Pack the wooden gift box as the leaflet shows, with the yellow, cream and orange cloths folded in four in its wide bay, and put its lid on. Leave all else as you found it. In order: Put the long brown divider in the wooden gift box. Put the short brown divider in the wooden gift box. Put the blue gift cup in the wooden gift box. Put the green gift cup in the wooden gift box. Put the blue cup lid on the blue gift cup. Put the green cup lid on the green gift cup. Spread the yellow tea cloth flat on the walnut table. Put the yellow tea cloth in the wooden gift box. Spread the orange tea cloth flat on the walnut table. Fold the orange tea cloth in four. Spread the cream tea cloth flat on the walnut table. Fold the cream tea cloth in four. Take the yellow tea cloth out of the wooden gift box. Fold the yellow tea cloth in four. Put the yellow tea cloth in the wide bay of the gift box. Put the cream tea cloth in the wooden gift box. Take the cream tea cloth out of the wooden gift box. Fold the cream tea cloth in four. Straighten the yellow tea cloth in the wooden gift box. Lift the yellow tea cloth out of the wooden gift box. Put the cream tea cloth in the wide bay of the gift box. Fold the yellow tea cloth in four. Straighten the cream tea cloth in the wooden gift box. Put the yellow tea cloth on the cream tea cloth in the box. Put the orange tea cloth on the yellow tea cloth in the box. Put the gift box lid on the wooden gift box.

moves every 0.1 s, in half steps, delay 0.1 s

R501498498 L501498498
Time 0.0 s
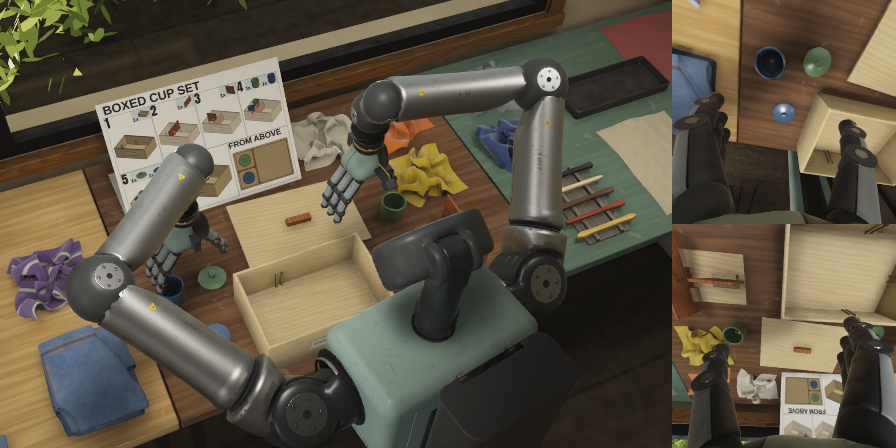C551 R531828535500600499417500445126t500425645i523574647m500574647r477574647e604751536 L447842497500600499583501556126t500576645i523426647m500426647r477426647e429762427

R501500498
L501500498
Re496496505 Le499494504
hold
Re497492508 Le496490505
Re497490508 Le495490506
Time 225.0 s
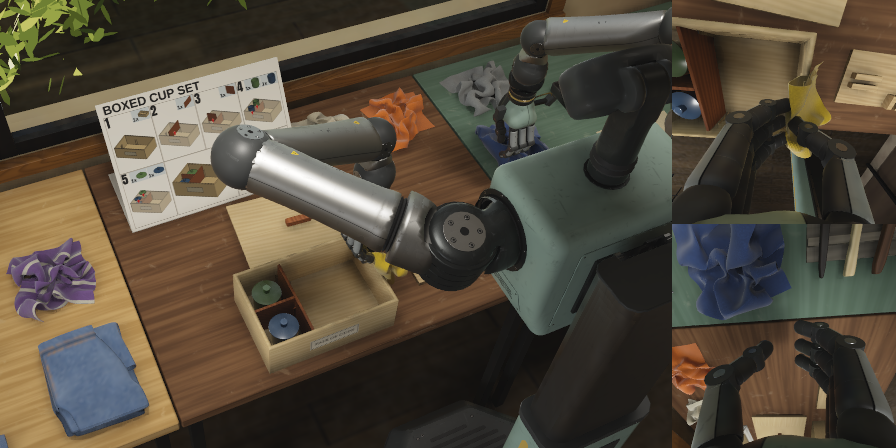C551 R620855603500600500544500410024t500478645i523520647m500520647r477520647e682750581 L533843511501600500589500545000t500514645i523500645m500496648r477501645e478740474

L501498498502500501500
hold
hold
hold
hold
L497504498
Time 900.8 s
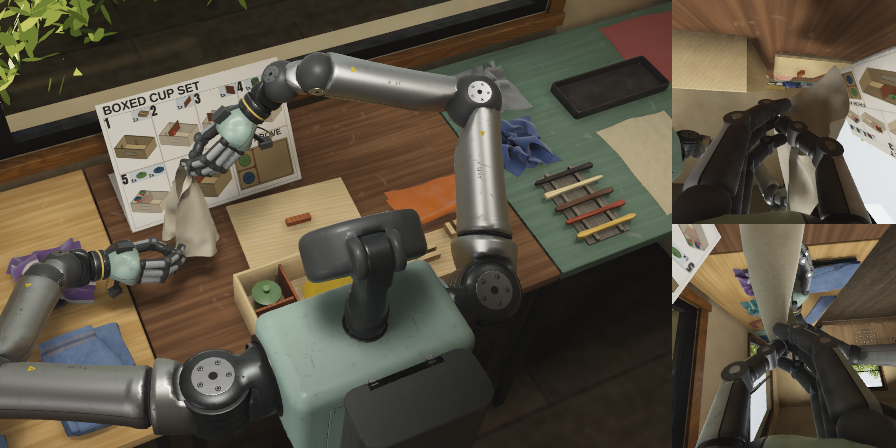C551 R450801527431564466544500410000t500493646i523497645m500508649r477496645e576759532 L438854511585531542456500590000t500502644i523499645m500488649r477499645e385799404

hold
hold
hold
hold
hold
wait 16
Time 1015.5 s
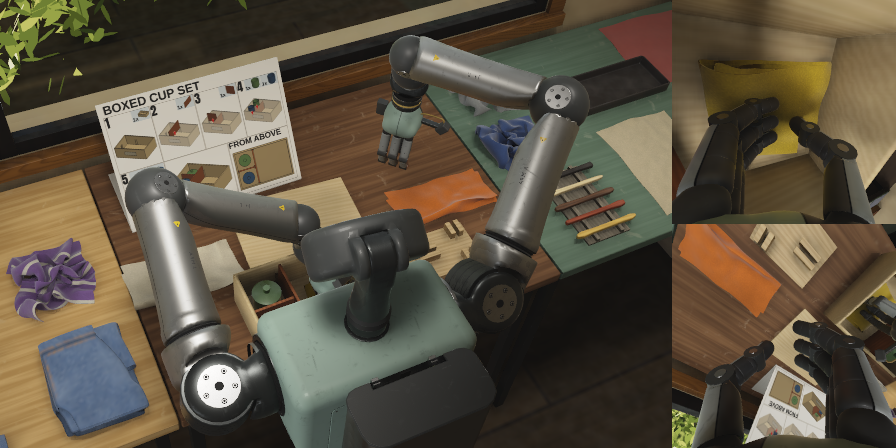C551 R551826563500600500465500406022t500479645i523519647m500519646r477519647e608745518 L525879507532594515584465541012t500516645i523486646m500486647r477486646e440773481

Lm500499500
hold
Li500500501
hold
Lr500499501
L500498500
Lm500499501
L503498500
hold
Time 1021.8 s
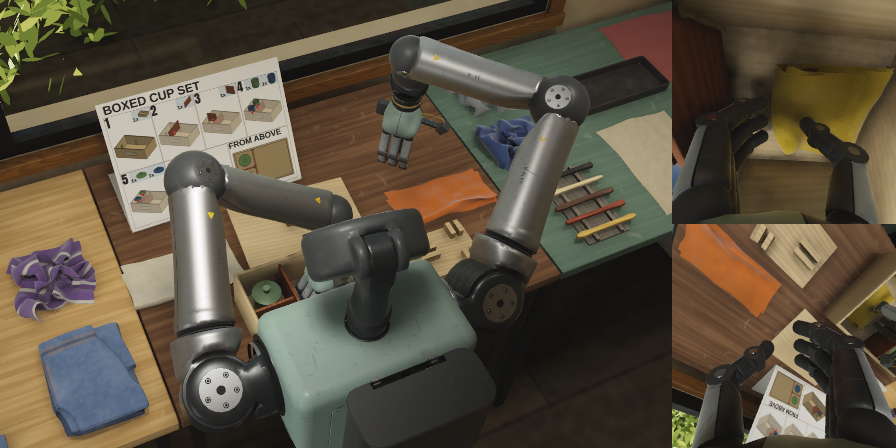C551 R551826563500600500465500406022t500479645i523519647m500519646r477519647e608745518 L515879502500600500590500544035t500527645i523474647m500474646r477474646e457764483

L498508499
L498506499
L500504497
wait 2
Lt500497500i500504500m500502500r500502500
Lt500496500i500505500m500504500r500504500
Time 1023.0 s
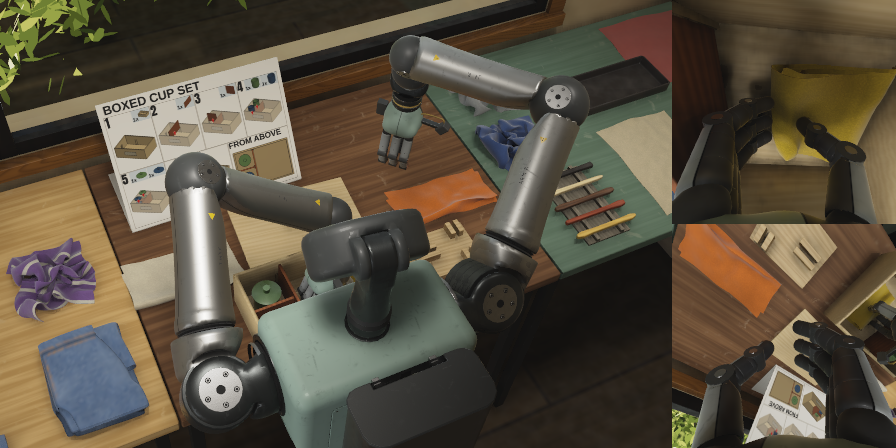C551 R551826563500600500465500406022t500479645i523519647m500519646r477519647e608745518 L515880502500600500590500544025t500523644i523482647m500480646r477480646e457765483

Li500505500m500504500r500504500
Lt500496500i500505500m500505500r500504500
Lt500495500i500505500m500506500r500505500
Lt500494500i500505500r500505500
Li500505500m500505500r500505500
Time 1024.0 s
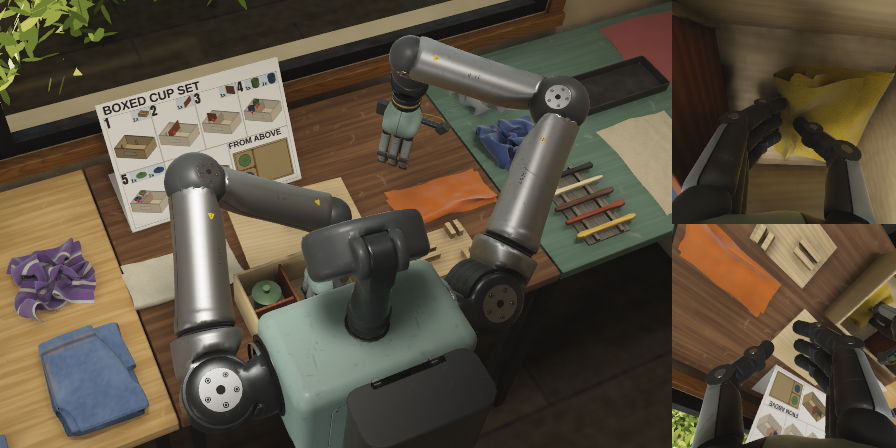C551 R551826563500600500465500406022t500479645i523519647m500519646r477519647e608745518 L515880502500600500590500544010t500520645i523495647m500492647r477492647e456765483

Li500505500m500505500r500506500
Lm500506500r500506500
Lt500498499i500502499m500502499r500502499
Lt500493498i500503498m500504498r500503498
Lt500490497i500505498m500505498r500504498
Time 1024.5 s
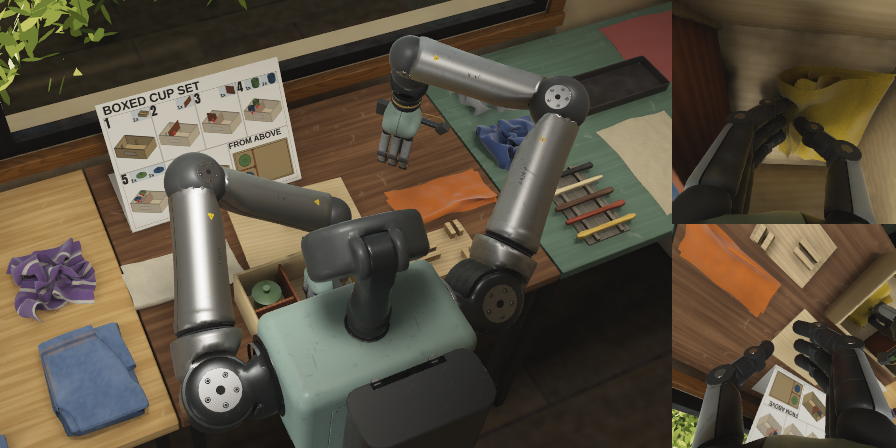C551 R551826563500600500465500406022t500479645i523519647m500519646r477519647e608745518 L515880502500600500590500544006t500520645i523499647m500496647r477496647e456765483

Lm500505498r500504498
hold
hold
Lt500494498m500505498
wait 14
L501498498
L501494498
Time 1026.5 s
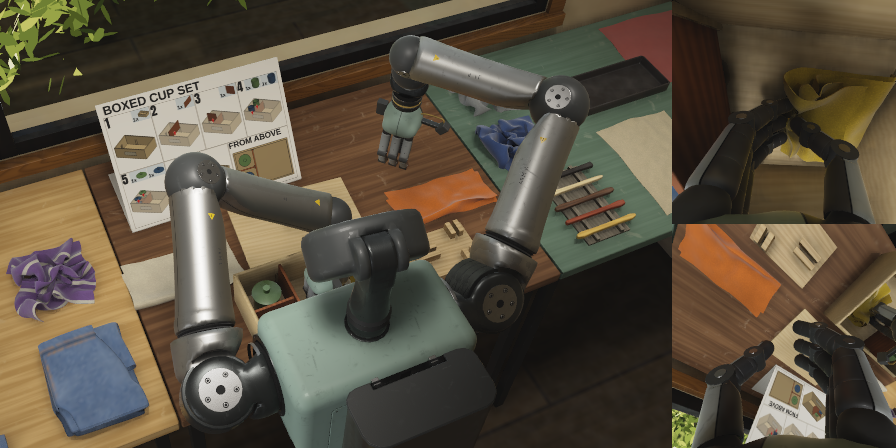C551 R551826563500600500465500406022t500479645i523519647m500519646r477519647e608745518 L515880502500600500590500544001t500516644i523501646m500497647r477498646e457765483

L501488498
L502480497
L504474498
L504470501r500501500
L506470502
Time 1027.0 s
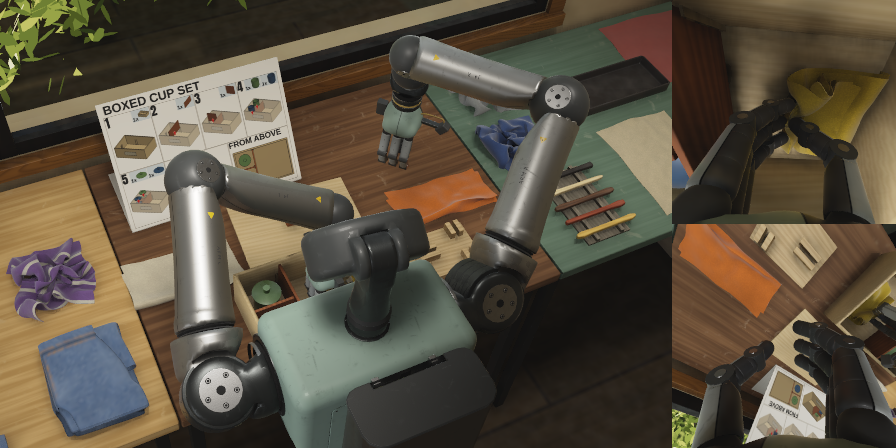C551 R551826563500600500465500406022t500479645i523519647m500519646r477519647e608745518 L516876503500600500590500544000t500514644i523502646m500496647r477500645e457762482

L506470502501500498500
L507472501
L507470501502500497500
L509470502
L509472502501500496500
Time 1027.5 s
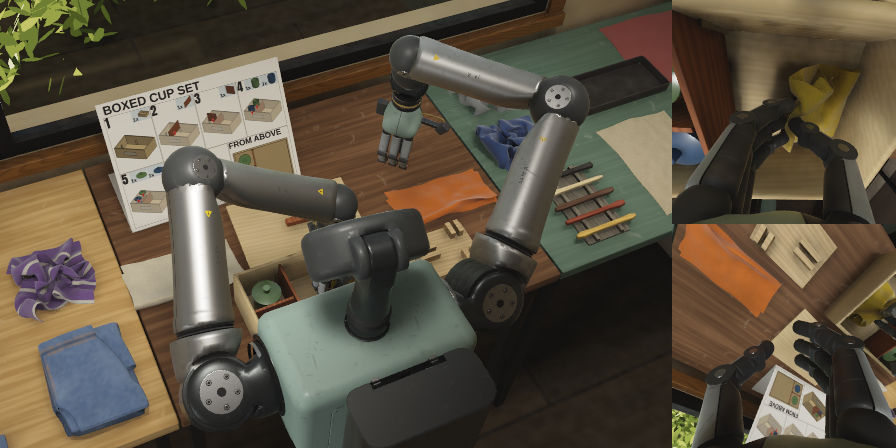C551 R551826563500600500465500406022t500479645i523519647m500519646r477519647e608745518 L518868504502600501590498544000t500514644i523502646m500496647r477501645e456757480

L509476502
L506478502501500498500
L504480501501500498500
L503484500
L503488500501500498500
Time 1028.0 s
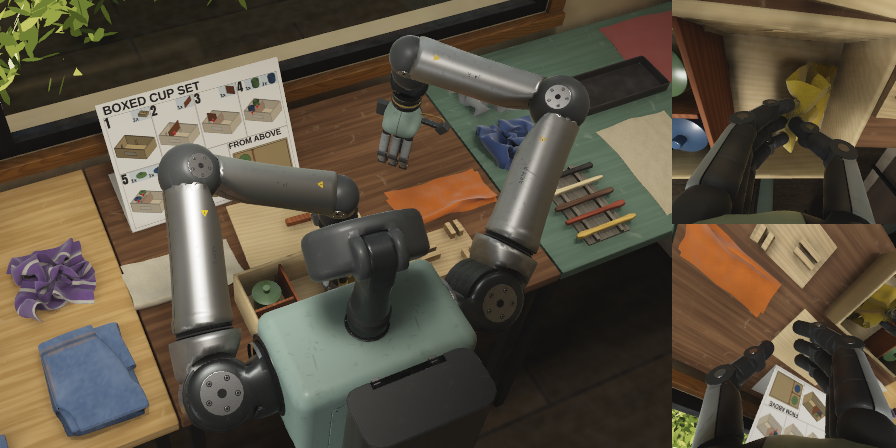C551 R551826563500600500465500406022t500479645i523519647m500519646r477519647e608745518 L520862505504600502590496544000t500514644i523502646m500496647r477501645e455755478

L503490500
hold
hold
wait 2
L498502496
L498504496501500498500
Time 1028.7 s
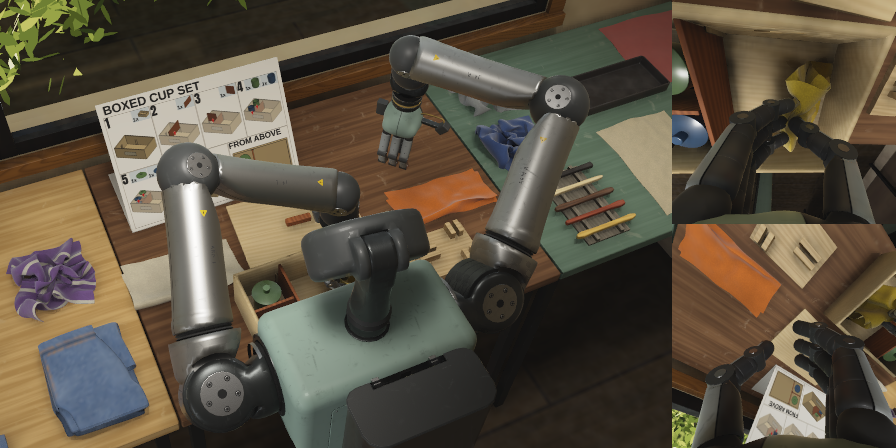C551 R551826563500600500465500406022t500479645i523519647m500519646r477519647e608745518 L521861505504600502590495544000t500514644i523502646m500496647r477501645e455755478

L500506497
L498510499502500497500
L498512499
L498514496501500496500
L497516495e493508502
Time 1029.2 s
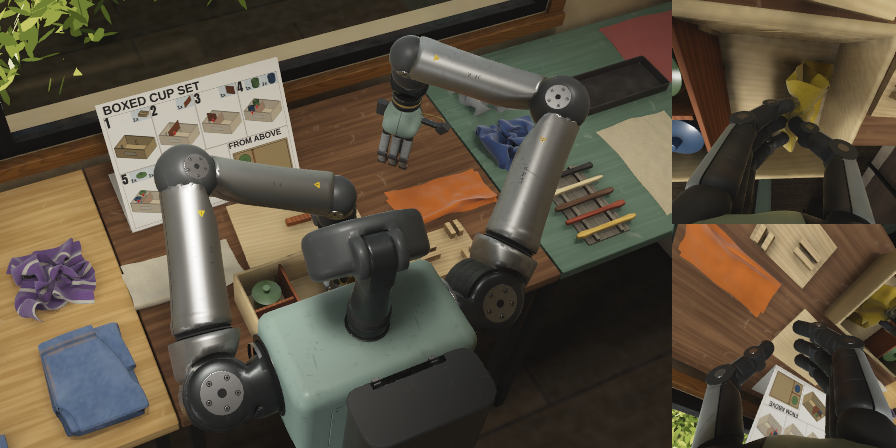C551 R551826563500600500465500406022t500479645i523519647m500519646r477519647e608745518 L520863505506600503590493544000t500514644i523502646m500496647r477501645e454756479

L494516495502500497500
L498514496
L497512498
L495510496
L497506498501500498500
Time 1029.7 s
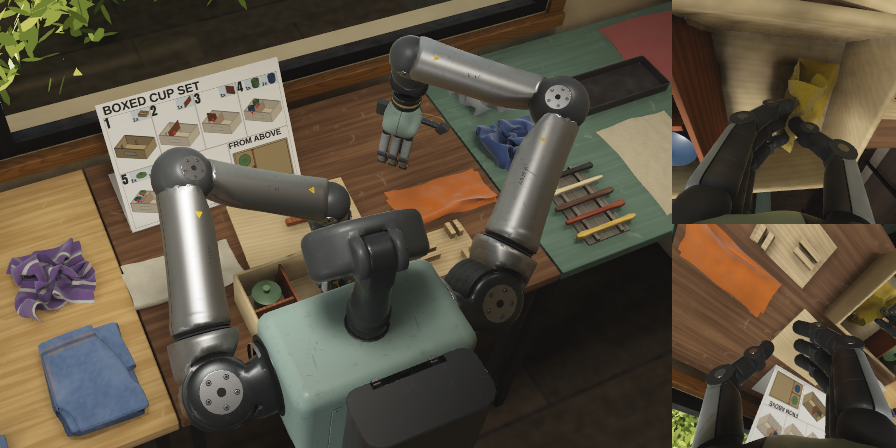C551 R551826563500600500465500406022t500479645i523519647m500519646r477519647e608745518 L520868505508600504589491544000t500514644i523502646m500496647r477501645e452759479

L497504498
L498502496
hold
L500500497
hold
hold
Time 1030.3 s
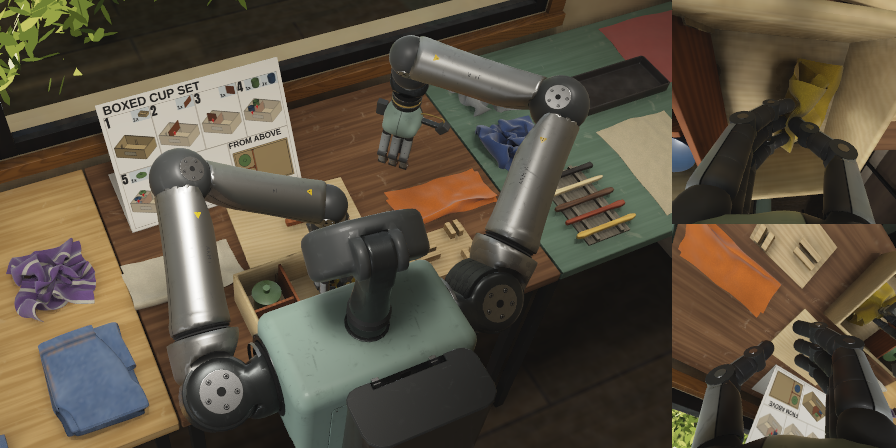C551 R551826563500600500465500406022t500479645i523519647m500519646r477519647e608745518 L519869504509599505589490544000t500514644i523502646m500496647r477501645e451760480

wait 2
L498500496
L495502496
L494502495
L492504494
L491506493
L491508493
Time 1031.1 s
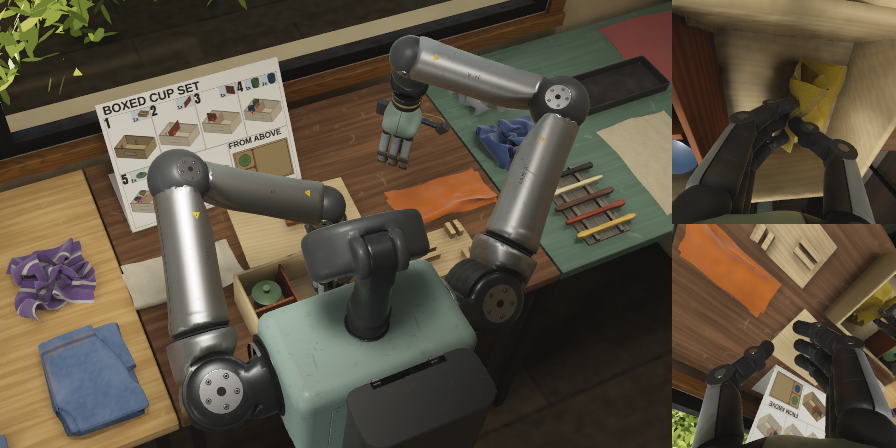C551 R551826563500600500465500406022t500479645i523519647m500519646r477519647e608745518 L518870504509599505589490544000t500514644i523502646m500496647r477501645e450760480

L489510494
L489510494
L492508494
L494508495
L494508495
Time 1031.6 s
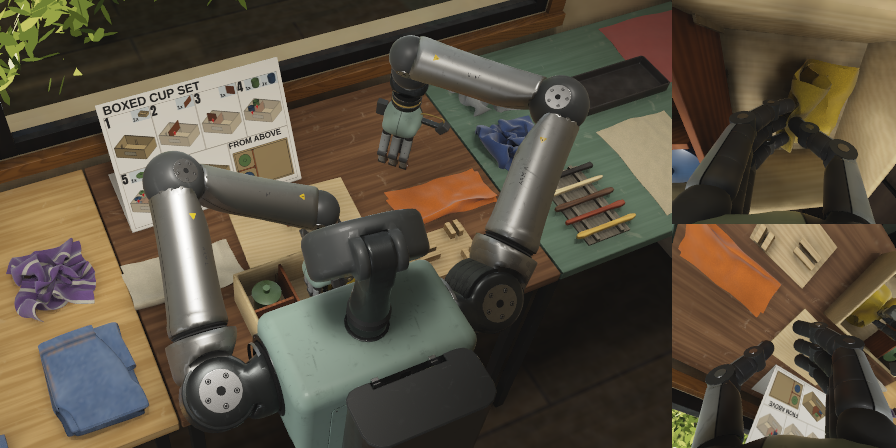C551 R551826563500600500465500406022t500479645i523519647m500519646r477519647e608745518 L516873503509599505589490544000t500514644i523502646m500496647r477501645e448762480

L495506496
L495504496
hold
hold
hold
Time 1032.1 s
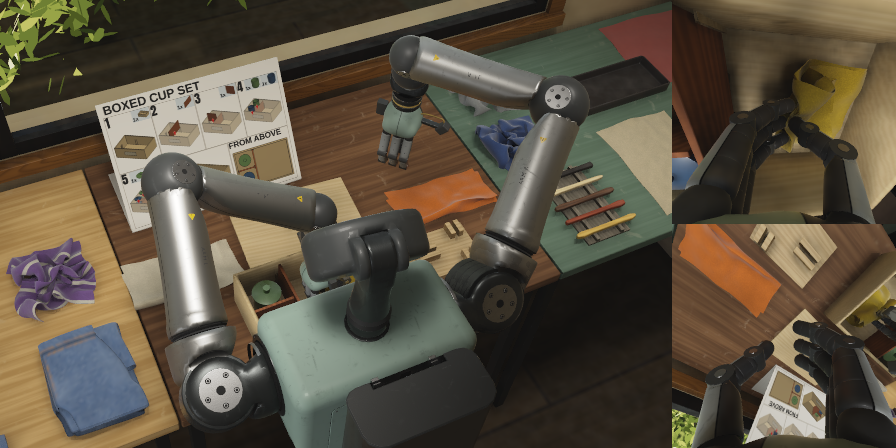C551 R551826563500600500465500406022t500479645i523519647m500519646r477519647e608745518 L515875502509599505589490544000t500514644i523502646m500496647r477501645e448763480

L500500497
L500502497
L501504498501500498500
L503504500502500497500
L503506500501500496500
L504506501501500496500
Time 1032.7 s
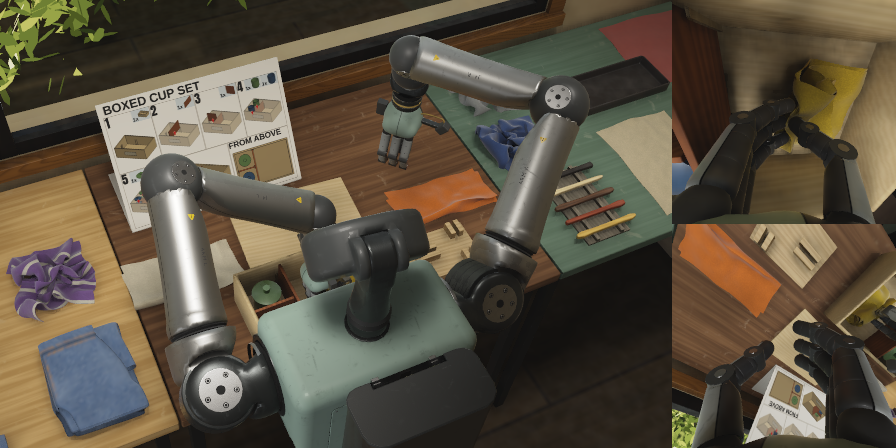C551 R551826563500600500465500406022t500479645i523519647m500519646r477519647e608745518 L516876502511599505589488543000t500514644i523502646m500496647r477501645e447764480

L506504502502500497500
L508504503502500497500
L510502503
L510500503502500497500
L509500502
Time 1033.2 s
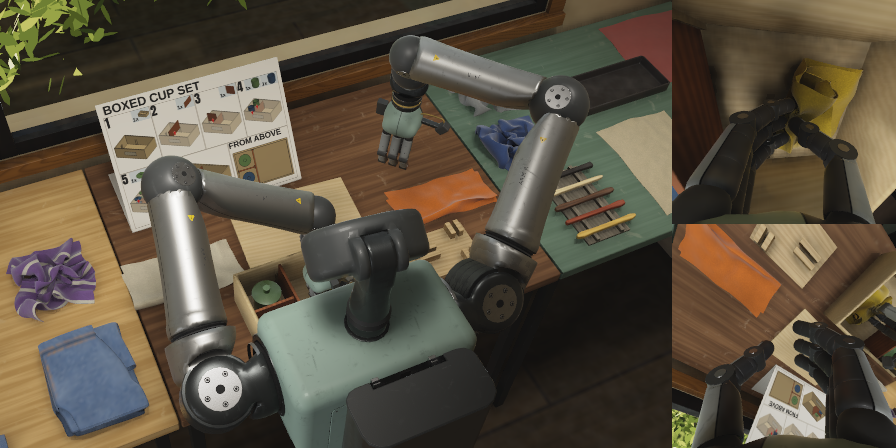C551 R551826563500600500465500406022t500479645i523519647m500519646r477519647e608745518 L518877504514599507589485543000t500514644i523502646m500496647r477501645e447766481

L506500502
L506500502501500498500
L506500502
L504500501
hold
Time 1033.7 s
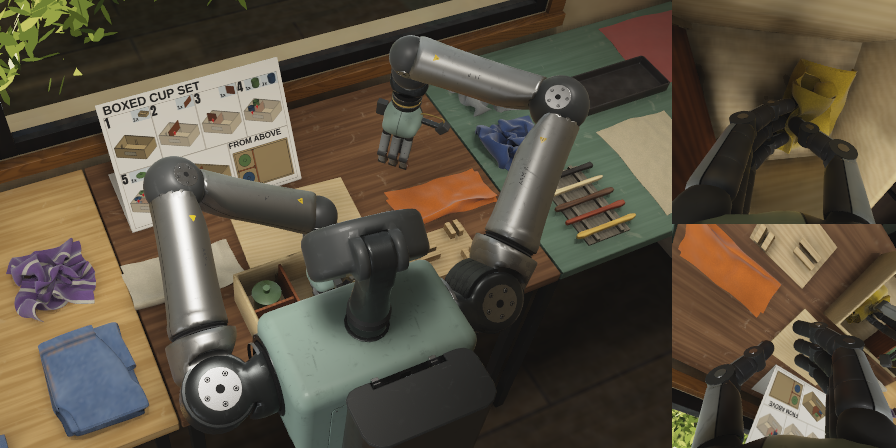C551 R551826563500600500465500406022t500479645i523519647m500519646r477519647e608745518 L520878505515599507589484543000t500514644i523503646m500496647r477501645e448766482

L501498498
hold
hold
L500500497
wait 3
L500498497501500498500t500497499i500499499m500503498r500498500
L501498498t500501500i500490501m500495499r500490501
L503498500t500507501i500480501m500486500r500482502
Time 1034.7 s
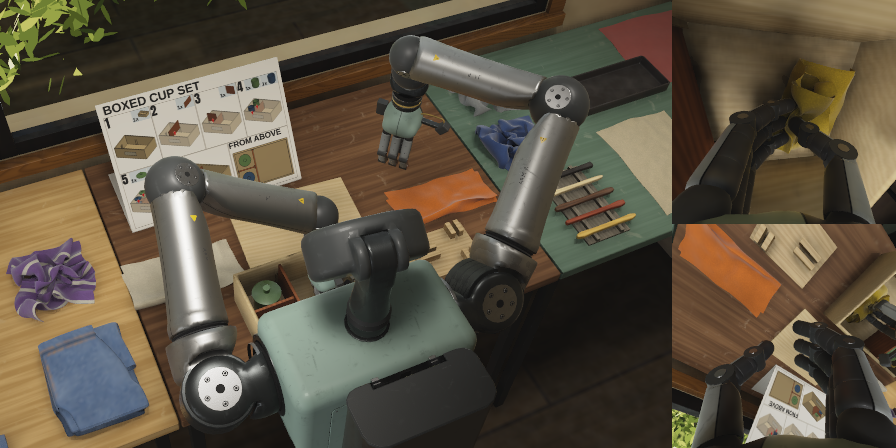C551 R551826563500600500465500406022t500479645i523519647m500519646r477519647e608745518 L520878505515599508589483543000t500514644i523502645m500496647r477500645e448767482

L503498500t500509501i500479501m500483500r500481501
L503498500501500498500i500484501r500486501
L504498501
L506498499500500497500
L506498499500500497500m500499500
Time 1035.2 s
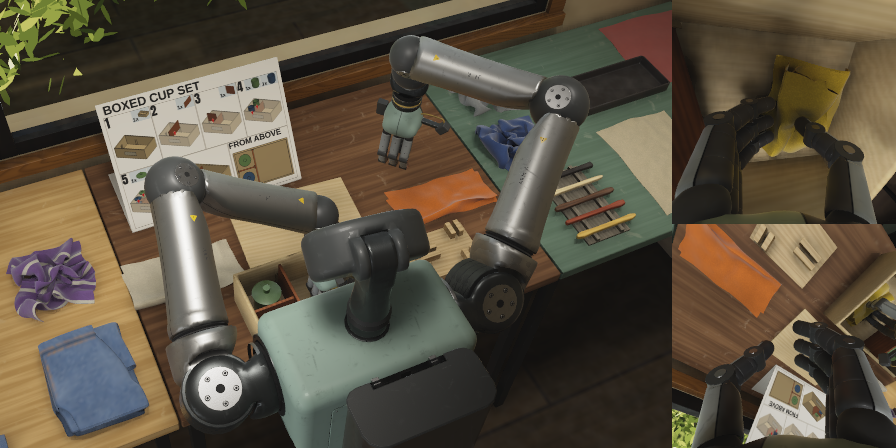C551 R551826563500600500465500406022t500479645i523519647m500519646r477519647e608745518 L521877506516598508588482543025t500522645i523480647m500479646r477480647e448767482

L503498500501500498500i500499500
L503498500501500498500r500499500
L503498500501500498500
L503498500
L501498498501500498500
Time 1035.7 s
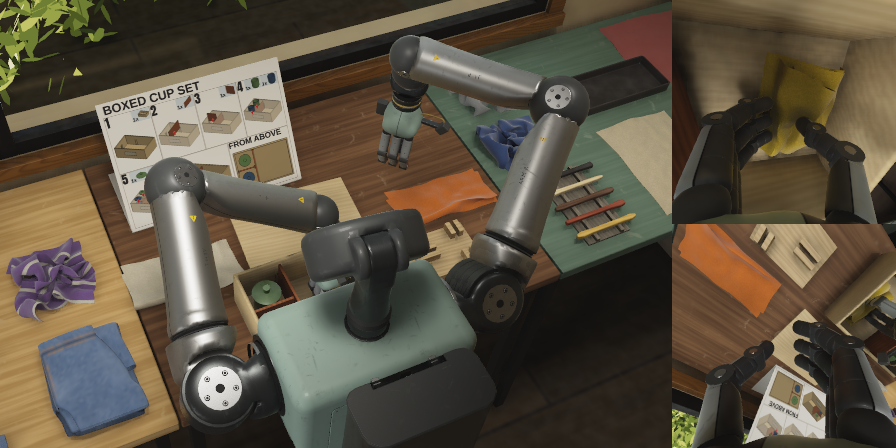C551 R551826563500600500465500406022t500479645i523519647m500519646r477519647e608745518 L523877506518598509588480543026t500523645i523479647m500479646r477479647e448767482

L501498498
hold
hold
hold
L501494498
L503488500
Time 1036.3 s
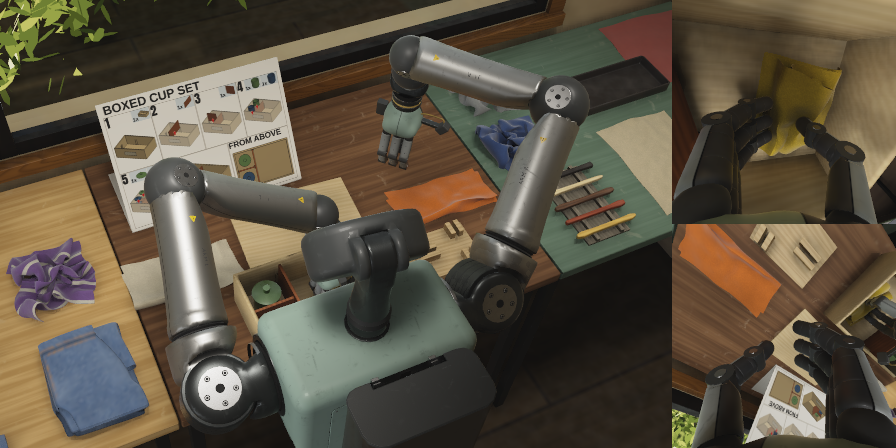C551 R551826563500600500465500406022t500479645i523519647m500519646r477519647e608745518 L523877506518598509588480543026t500523645i523479647m500479646r477479647e448767482

L503482500
L501478498499500502500
L501474496498500506500
L499470494498500506500
L496466492497500508500e515470491
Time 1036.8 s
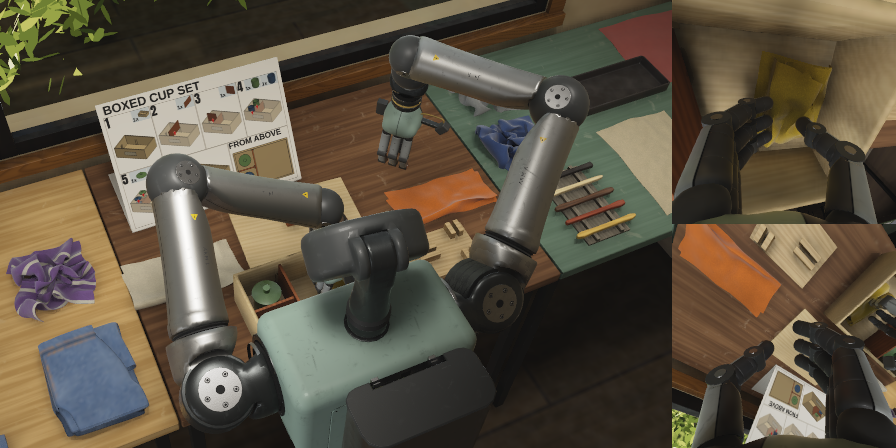C551 R551826563500600500465500406022t500479645i523519647m500519646r477519647e608745518 L524871506515599508589483543026t500523645i523479647m500479646r477479647e450763481

L493466492497500508500
L493468489497500508500
L490470487497500508500
L490470484497500508500
L488470483495500506500
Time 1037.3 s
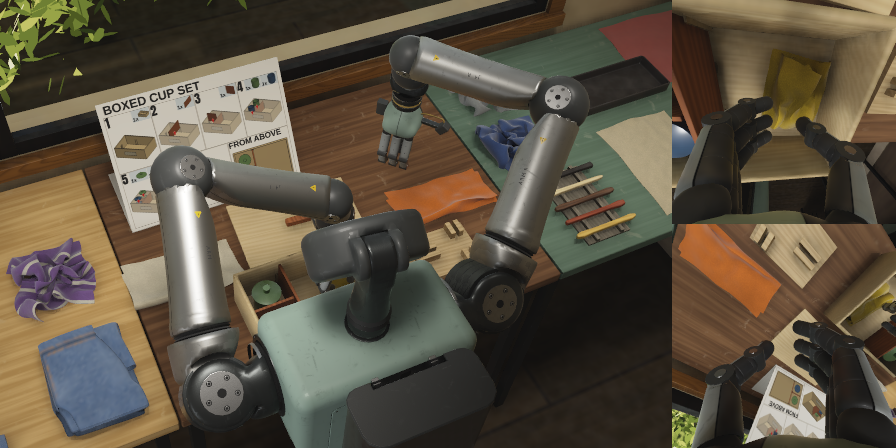C551 R551826563500600500465500406022t500479645i523519647m500519646r477519647e608745517 L521862504508600505589491544026t500523645i523479647m500479646r477479647e452756478

L491474485496500505500
L491476488498500506500
L491480488
L495484491498500503500
L495488493498500503500
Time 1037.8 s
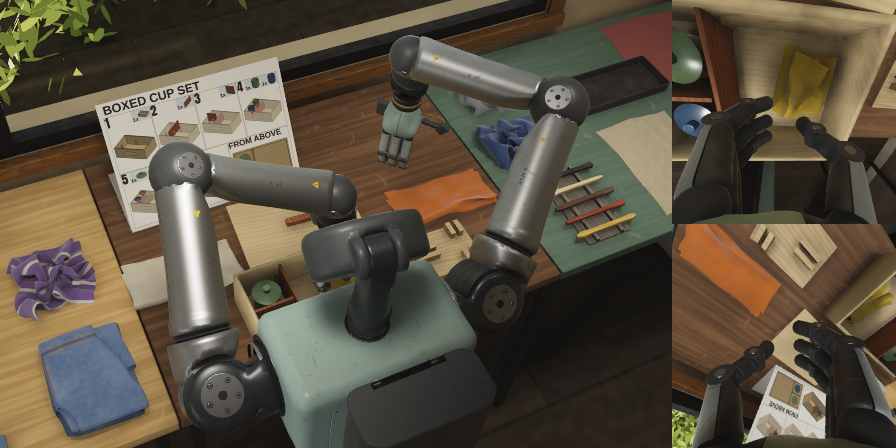C551 R551826563500600500465500406022t500479645i523519647m500519646r477519647e608745517 L519857501504600502590496544026t500523645i523479647m500479646r477479647e453751476

L497492495
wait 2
L500498497
hold
Lt500499500i500502500m500501500r500502500
L497504498r500501500
L496510499t500496499i500503499m500502499r500503499
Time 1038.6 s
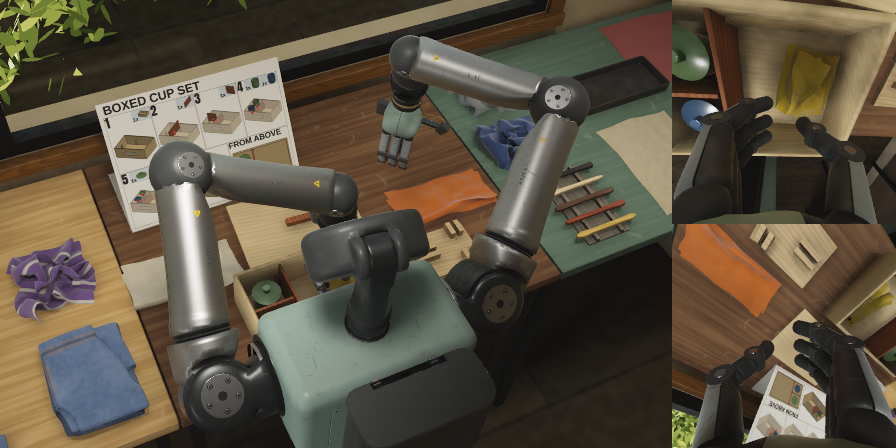C551 R551826563500600500465500406022t500479645i523519647m500519646r477519647e608745517 L519856500503600502590497544026t500523645i523480647m500479646r477480647e453751475

L497514500499500502500t500498500i500501500m500502500r500501500
L497520500t500498500i500502500m500501500r500502500
L496528502500500503500t500500501i500500501r500500501
L495532503t500499500i500501500r500501500
L496532502t500500501i500499500r500499500
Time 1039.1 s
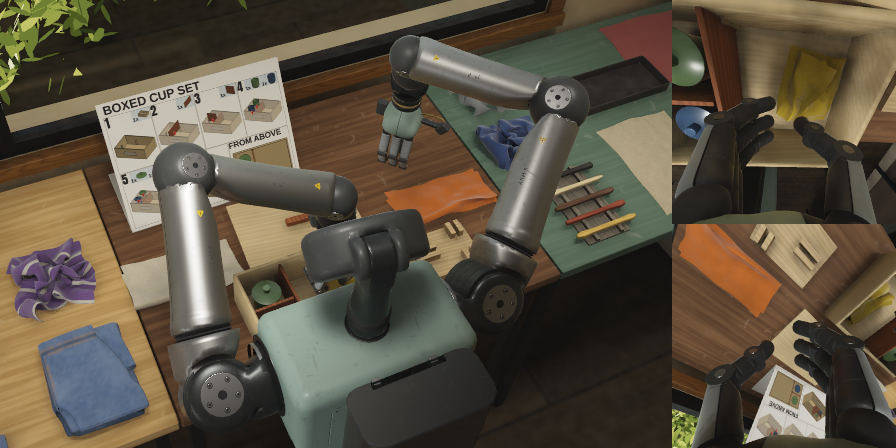C551 R551826563500600500465500406022t500479645i523519647m500519646r477519647e608745517 L518862501501600501590498544022t500521645i523481647m500481646r477481647e455755478

L493534502499500502500
L493534502
L495534503
L496534502502500501500
L497532500e515516510
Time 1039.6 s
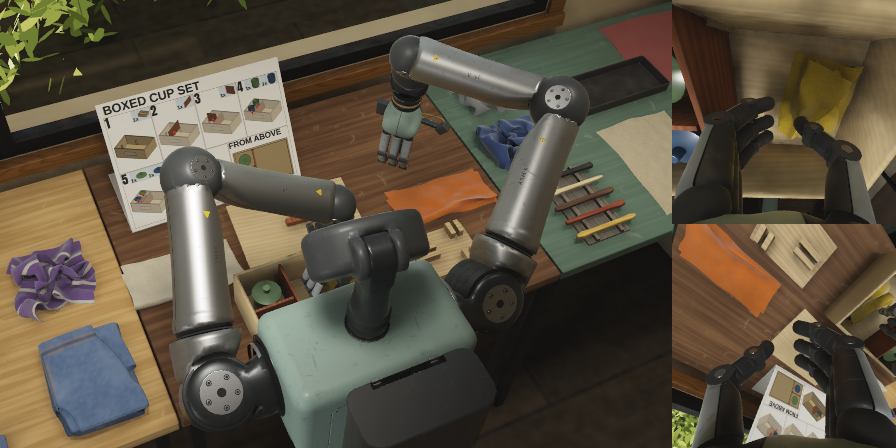C551 R551826563500600500465500406022t500479645i523519647m500519646r477519647e608745517 L517871503500600500590500544022t500521645i523481647m500481646r477481647e456760481

L500530500
L501526498500500500500
L501520498
L501516498
L500512497
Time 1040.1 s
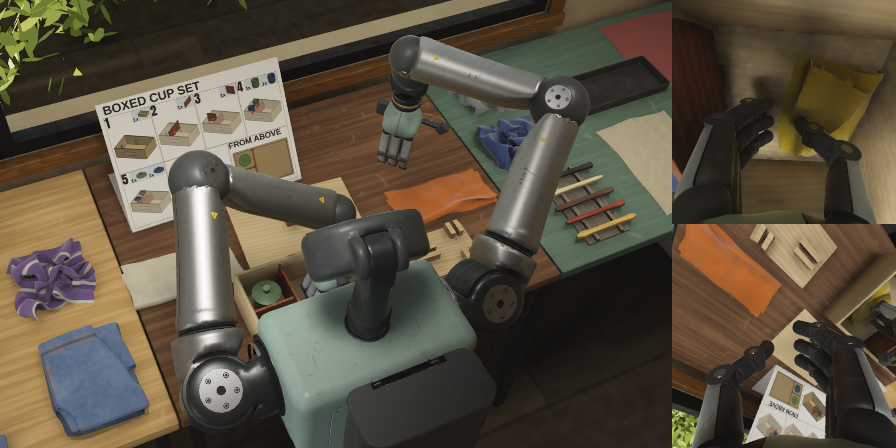C551 R551826563500600500465500406022t500479645i523519647m500519646r477519647e608745517 L517879503500600500590500544022t500521645i523481647m500481646r477481647e458765483

L498508499
L497506498t500501500
hold
Lt500502500
R498498499
Lt500500501i500502500m500501501r500502500
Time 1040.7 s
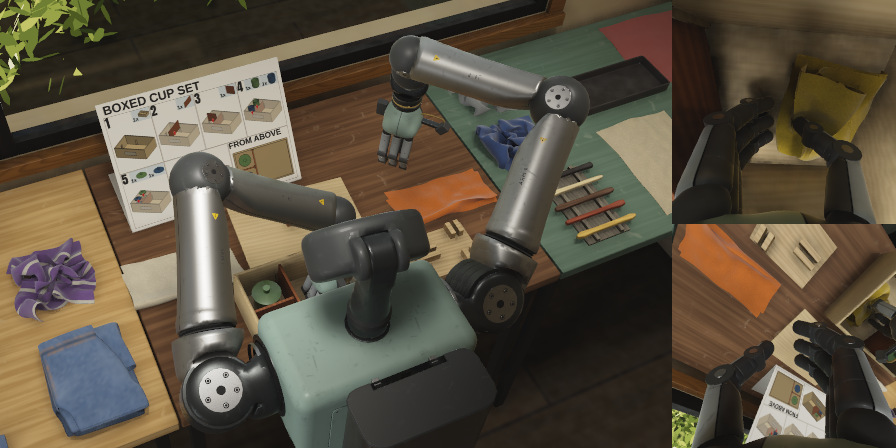C551 R551826563500600500465500406022t500479645i523519647m500519646r477519647e608745518 L517880503501600500590499544021t500520644i523481647m500481646r477481647e458765483

Lt500497501i500506500m500504500r500505500
Lm500505500
Lt500496501i500506500m500506500r500505500
Lt500496501i500506500m500505500r500505500
Lt500496501i500506500m500505500r500505500
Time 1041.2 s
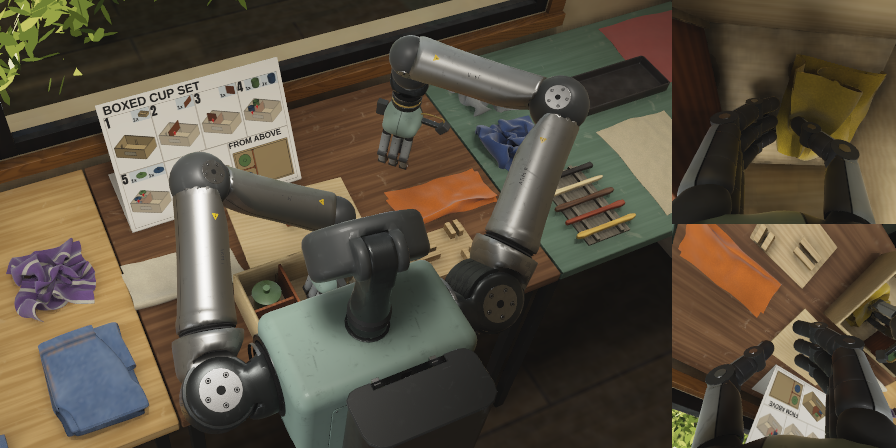C551 R551826563500600500465500406022t500479645i523519647m500519646r477519647e608745518 L517880503501600500590499544012t500516645i523488647m500486647r477486647e458765483

Lt500501500i500506500m500505500r500505500
Lt500501500i500506500m500505500r500506500
Li500506500m500505500r500506500
Li500506499m500505499r500506499
Li500506499m500506499r500507499
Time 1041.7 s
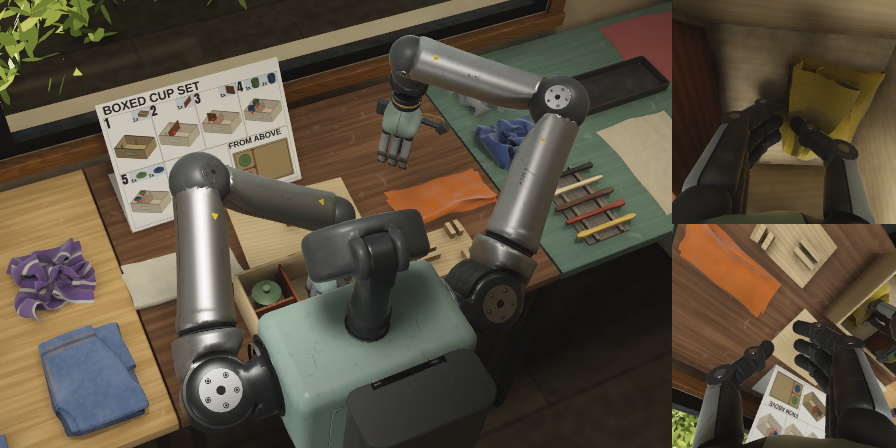C551 R551826563500600500465500406022t500479645i523519647m500519646r477519647e608745518 L517880503501600500590499544006t500516645i523496647m500493647r477492647e458765483

Lr500507499
Lm500505500
Li500499500m500502500r500503499
Lt500497499i500501499
Lt500493498i500503499m500502499r500504498
Lt500492498
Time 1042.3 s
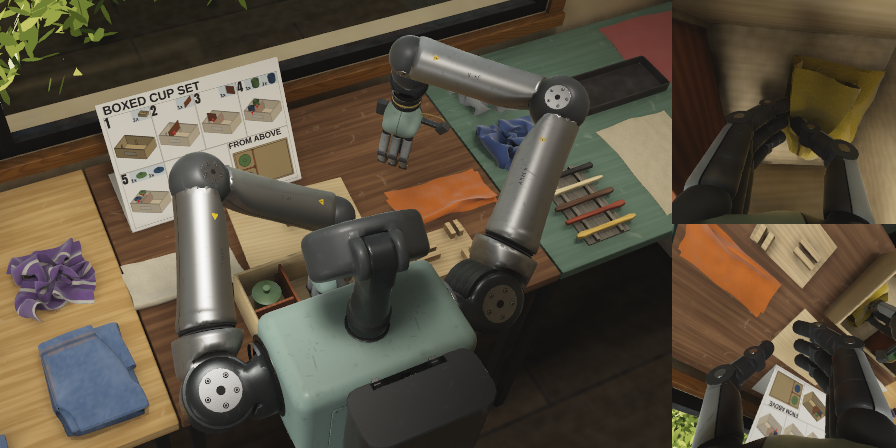C551 R551826563500600500465500406022t500479645i523519647m500519646r477519647e608745518 L517880503501600500590499544001t500516644i523500646m500497646r477497647e458765483

Lt500493498i500503499m500502498
Lt500494498
Lt500494498i500502499m500504498
Lm500504499r500503499
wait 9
L500498497
L500492497
L501484498
